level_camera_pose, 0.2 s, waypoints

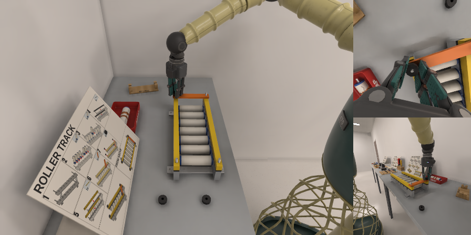R 6 552 868, 0 100 0, 81 0 -59, 25. Base. Camera 665, 1 63 77, 100 -2 0
R502638467500600500581500441025 B500500500

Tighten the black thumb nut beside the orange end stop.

R502638467499600499581500441037
